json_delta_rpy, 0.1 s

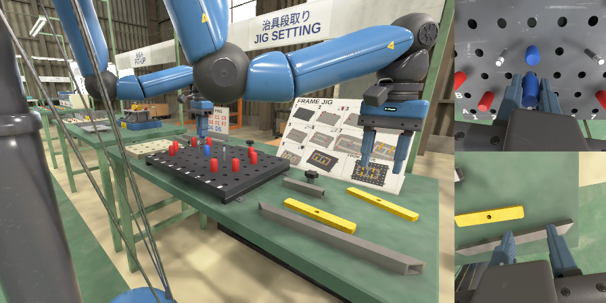R 397 -500 162, 0 0 -100, 0 -100 0, 42. L 423 86 139, 0 1 -100, -20 -98 -1, 23. Base. Camera -103 -557 306, 69 66 -29, 69 -72 0

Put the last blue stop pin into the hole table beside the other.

{"left": {"position": {"x": 4.7, "y": -13.6, "z": -11.7}, "grip": 0.00}}
